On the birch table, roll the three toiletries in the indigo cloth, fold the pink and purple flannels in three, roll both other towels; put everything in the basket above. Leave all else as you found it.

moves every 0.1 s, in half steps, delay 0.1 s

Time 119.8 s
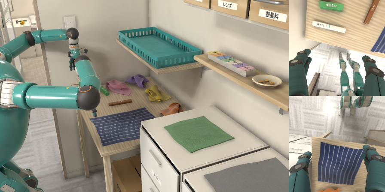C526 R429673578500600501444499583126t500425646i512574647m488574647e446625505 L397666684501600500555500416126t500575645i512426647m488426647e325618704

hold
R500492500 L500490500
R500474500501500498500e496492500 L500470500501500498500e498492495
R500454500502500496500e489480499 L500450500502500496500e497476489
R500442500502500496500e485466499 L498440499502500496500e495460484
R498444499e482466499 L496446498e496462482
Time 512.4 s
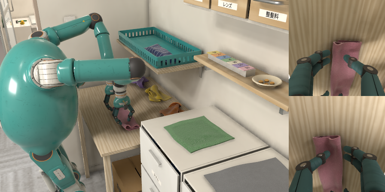C526 R472705603502600502408503462037t500472645i512526647m488526647e490609540 L457704641503600499592497538036t500527646i512474647m488474647e430590683

R535502514496500509500t500497500 L537504515496500509500t500503500i500497500m500497500
R533504515496500509500t500495500i500505500m500505500 L533506514497500507500t500505500i500495500m500495500
R526506510497500507500t500497500 L526506510497500507500i500496500
R515504505498500504500 L514502507497500505500
L505500503
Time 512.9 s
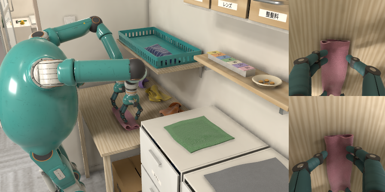C526 R480705607493600498408493462048t500467645i512532647m488532647e489612541 L466705644494600495592507538048t500533646i512468647m488468647e430596685

hold
hold
R502506501499500502500 L504508502
R505514503500500504500 L507514503499502502500
R505520503500500504500 L507518503498502504500
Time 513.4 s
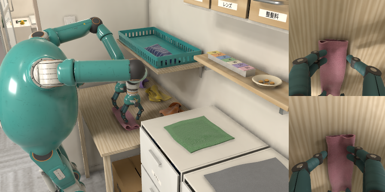C526 R480706607492600498408492462049t500466645i512533647m488533647e489613542 L466706644494600495592508538049t500533646i512467647m488467647e430598685

R506520501498500504500 L507520503500500504500
R504520500498500504500 L504520502500500504500
R502518501 L502518501
R500514500499500502500 L502514501499500502500
R500510500 L500512500t500499500
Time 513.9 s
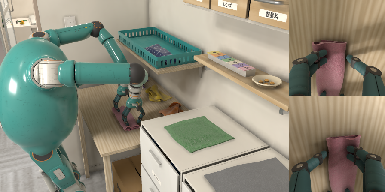C526 R482711607489599497408489462049t500466645i512533647m488533647e489617543 L468711645490599495592511537049t500534646i512467647m488467647e432603684

R500506500499500502500t500505499i500496499m500496499 L500506500499500502500t500495499i500504499m500504499
R498504499t500503500i500497500m500497500 Lt500496500i500503500m500504500
R498502499499500502500 L498502499499500502500t500497500m500503500
R500502500t500507499i500494500m500494500 Lt500492498i500507499m500507499
Rt500504500i500496500m500496500 L500502500499500502500t500485496i500512498m500512498
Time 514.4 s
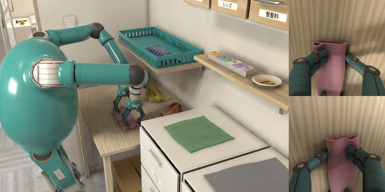C526 R481712607487599496408486462044t500469645i512531646m488531646e489618543 L467712645488599494592513537043t500530646i512469646m488470646e432604684

R500502500499500502500t500504500i500495500m500495500 L498502499t500484495i500514497m500514497
R498502499t500503501i500495500m500495500 Lt500487496i500512497m500512497
Rt500504500 L500502500499500502500t500491498i500510498m500510498
R500502500500500500500t500504500i500495500m500495500 L497502501t500493499i500508499m500508499
R500502500499502502500t500505500i500495500m500495500 L497502501499500502500t500495499i500507499m500507499
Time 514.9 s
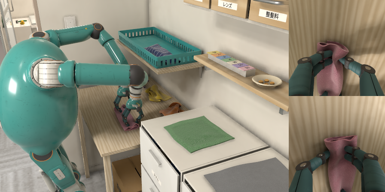C526 R480712607485599496409485462034t500475645i512526646m488526646e488619543 L467712644487599493592515537013t500512641i512482643m488483644e432605684

R498502499e499496502 L498502499t500495499i500507499m500507499
R498502499499500502500t500505500i500495500m500495500e501496503 L498502499499500502500t500494499i500507499m500507499
Rt500505500i500495500m500495500e499498502
R501504498t500505500i500495500m500495500 L497504501499500502500t500493498i500506499m500507498
R501502498500500500500t500505500i500494500m500495500 Lt500492497i500507498m500508497
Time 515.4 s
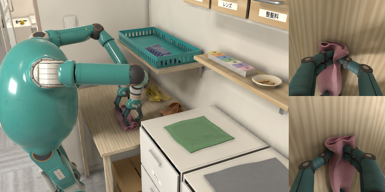C526 R480712607483598495409483463024t500481646i512522647m488522647e488618544 L466712644485599492591517537006t500510642i512487644m488487645e431605684

Rt500505500i500494500m500494500 Lt500492497
R501504498500500500500i500494500m500494500 L496502500499500502500i500507498m500508498
R501504498t500505499i500494499m500494499
R501504498500500500500i500493499m500493499 Lt500492497
Rt500507499i500493499m500493499 L498504499501500503500t500491497i500508498m500508497
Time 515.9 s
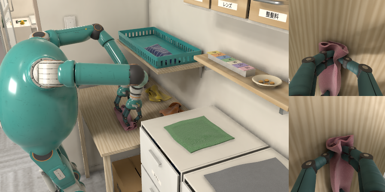C526 R479712606482598495409482462016t500485646i512518647m488518647e488618544 L466712644484598491591518537005t500510642i512488645m488488645e431606684

R503504499500500500500t500504499i500498499m500498499
Rt500508497i500493498m500493498 Lt500490496m500509497
Rt500514494i500488496m500488496 Li500509497
R503506499498500499500t500518491i500484494m500484494
Rt500515493
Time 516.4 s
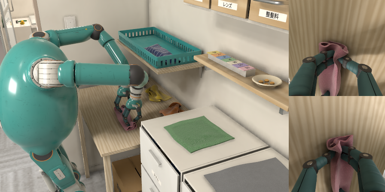C526 R479712606482598495409481462008t500490645i512516647m488515647e488619544 L466712644483598492591518537005t500510643i512488645m488488645e432606684

R503504499
hold
hold
R503494499503500493500 L496496500503500493500
R503482499507500486500 L494484499504500486500
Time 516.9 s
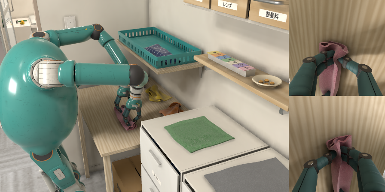C526 R479712606483598495409483462006t500491644i512515646m488514646e488618544 L466712644486599493591516537005t500510643i512488645m488488645e431604684

R503470499507502481500 L492470498506500483500m500509497
R500460500506500483500 L493460497508500484500t500489496
R500452500507500486500 L495454497506500487500m500509497
R498448499507500490500m500489496 L496450500505500489500i500509497e491444496
R497444501508500493500e501454483 L497444501506500492500t500489495m500510496e486442496
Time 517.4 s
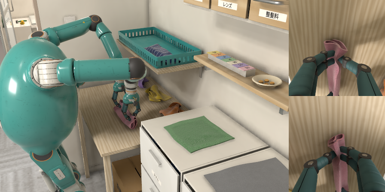C526 R480700606498600502408499462005t500491644i512514646m488513646e490608539 L464701644500600498593501538004t500510644i512488645m488489645e429590684

R496438503508500493500 L497438501505500494500i500510496e482444500
R496432505506500492500 L496432503504500491500t500488494e474442503
R494432504505500494500 L494432504504500491500e471444504
R496430503508500493500 L497428505506500492500
R496434503507500494500 L496432505505500494500
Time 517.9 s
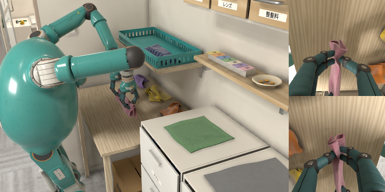C526 R479683607504600508408507462005t500491645i512513646m488513646e489597535 L464684644507600503592492538004t500510644i512489645m488489645e424577685

R497432505505500494500 L496434503505500494500
R497432507505498494500 L497434505504500495500
R497434507506498496500m500489496 L497432507504500495500
R496434509508500497500 L496432509504500495500
R496432509506500496500e487460490 L496432509504500495500e461460504
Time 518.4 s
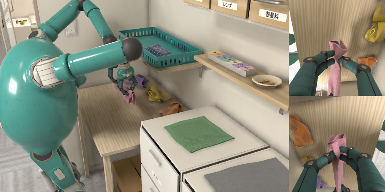C526 R478663609510598516409515463005t500490645i512513646m488512646e486585530 L463663646514599508591484537004t500510644i512489645m488489645e412562687

R495432511506498496500e486458491 L495434511504500495500e460462501
R494432513507498494500 L494432513504500495500
R494434513507500494500 L494434513504500495500
R494432513506500496500 L496434514505500494500
R493434514506500496500 L495434515505500494500
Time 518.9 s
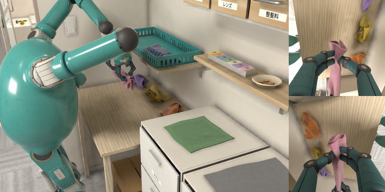C526 R476644613514597522410522463005t500490645i512513645m488512646e483575527 L461644650519597512590478537004t500510644i512489645m488489645e401553688

R494436517507498494500 L492436516504500495500
R494438517507498494500e485468499 L492438516504498495500
R496436518507498494500 L494436517505498494500e462478502
R497434521508498493500 L497434521506500492500e460478501
R498430523511498492500 L500430524507500490500
